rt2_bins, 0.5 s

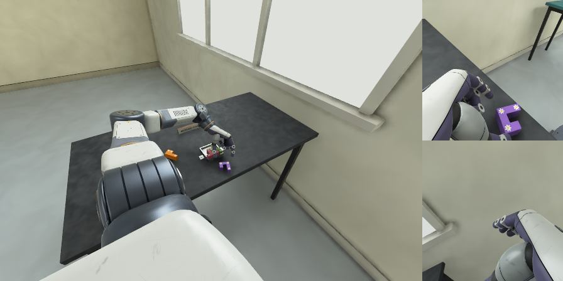R 562 -50 337, 50 74 -44, 84 -54 4, 96, tips 15 -12 123, 21 106 124, 4 106 125, -13 107 122, -28 104 102. L 398 483 61, -28 -61 -74, -91 42 0, 40, tips 15 -9 124, 14 -85 126, 6 -43 74, -10 -41 66, -21 -40 59. Camera 92 73 607, 37 64 -67, 86 -50 0

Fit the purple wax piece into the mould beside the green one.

0 128 128 128 128 128 128 0 128 128 128 128 128 128 128 128 128 128 128 128 128 128 128 120 111 103 128 128 130 148 128 128 128 128 128 128 128 128 128 128 128 128 128 128 128
